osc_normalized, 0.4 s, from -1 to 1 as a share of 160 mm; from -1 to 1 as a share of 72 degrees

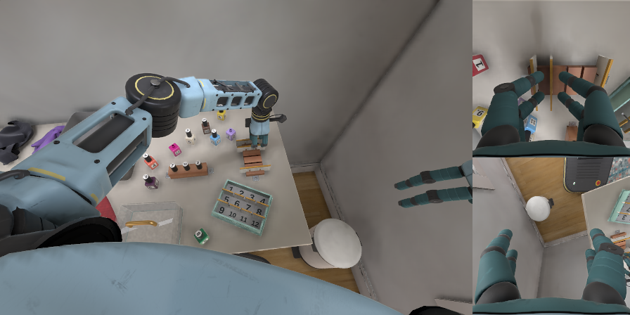R 321 -365 295, 0 0 -100, 0 100 0, 112, tips 19 -66 131, 19 66 131, -19 66 131, -19 -66 131. L 556 19 71, 0 0 -100, -95 -33 0, 21, tips 19 19 131, 19 -19 131, -19 -19 131, -19 19 131. Base. Camera 120 -14 646, 51 14 -85, 23 -97 -2

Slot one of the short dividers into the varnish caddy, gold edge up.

[0.000, 0.000, 0.000, 0.000, 0.000, 0.000, -1.00, 0.000, 0.000, 0.000, 0.000, 0.000, 0.000, 0.000, 0.000, 0.000, 0.000, 0.000, 0.000, -0.009, -0.001, -0.096, 0.000, 0.000, 0.000, 0.75, 0.000, -0.025, 0.000, 0.000, 0.025, 0.001, 0.000, 0.035, 0.001, 0.000, -0.030, 0.001, 0.000, 0.000, 0.000]
